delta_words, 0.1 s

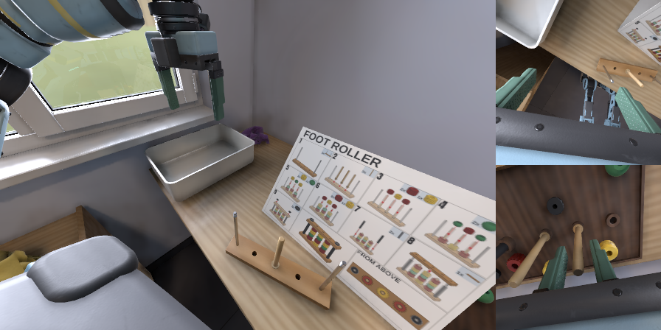R 643 361 109, 0 100 0, -67 0 75, 32. L -108 120 335, 0 100 0, 88 0 -48, 110. Base. Head 28 39. Camera 1237, 0 63 78, 100 0 0

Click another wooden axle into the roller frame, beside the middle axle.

R down 4 tipaway 0 close 26 L right 0
